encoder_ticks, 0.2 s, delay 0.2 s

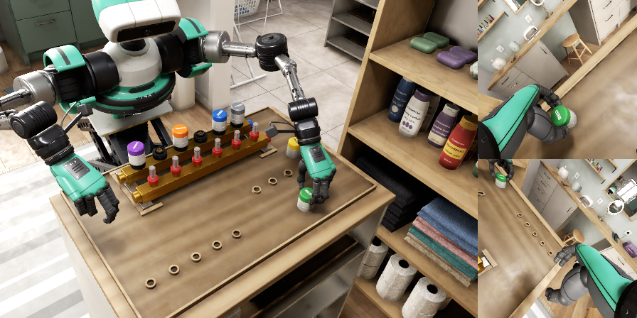R joints 124 71 -83 94 95 -76 5, 581 -330 1021, 0 1 -100, 94 35 0, 55, tips 14 12 124, 24 81 125, 6 81 125, -10 40 66, -22 39 60. L joints 121 32 -103 66 87 -57 28, 739 165 920, 0 -1 -100, -99 16 0, 42, tips 15 -17 125, 24 -74 125, 6 -75 125, -10 -40 66, -21 -39 60. Torso joints 132. Base. Camera 1216 -487 1707, -57 49 -66, 60 80 6
3462,2852,1104,3123,3134,1178,2105,55,14,12,124,24,81,125,6,81,125,-10,40,66,-22,39,60,3426,2410,880,2795,3040,1399,2369,42,15,-17,125,24,-74,125,6,-75,125,-10,-40,66,-21,-39,60,132,0,0,2048

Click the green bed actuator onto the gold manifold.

3462,2852,1104,3123,3134,1179,2105,55,15,11,124,24,81,125,6,82,125,-10,40,66,-21,39,60,3424,2410,879,2795,3038,1401,2370,22,18,-46,117,23,-59,122,6,-60,121,-10,-40,64,-21,-39,58,132,0,0,2048
